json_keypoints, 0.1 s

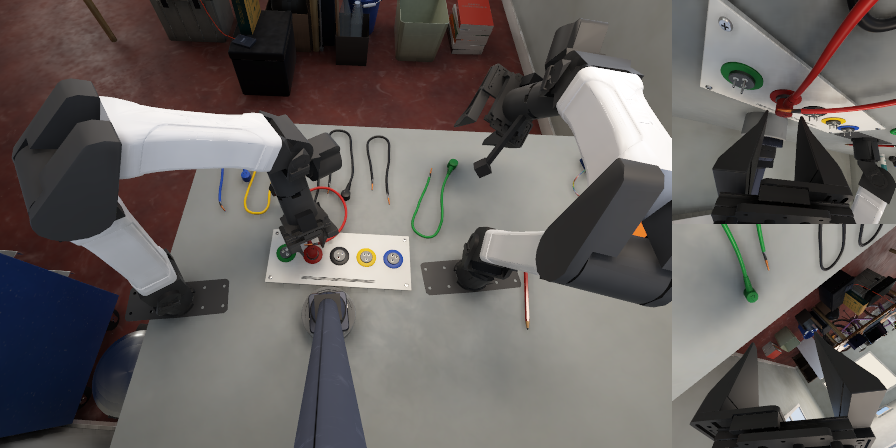R 321 -325 135, 61 14 -78, 32 85 41, 75. L 136 25 39, -57 -22 -79, 35 -94 1, 40. Camera -99 -5 624, 43 -4 -90, -8 -100 0
{"right": {"points": [247.7, -342.2, 228.1, 305.7, -365.6, 115.2, 336.4, -284.6, 154.1]}, "left": {"points": [204.6, 51.9, 134.0, 146.2, -2.7, 39.5, 125.2, 53.6, 39.1]}}

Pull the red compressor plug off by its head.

{"left": {"points": [203.3, 52.6, 125.5, 144.7, -1.7, 31.0, 123.8, 54.9, 30.8]}}
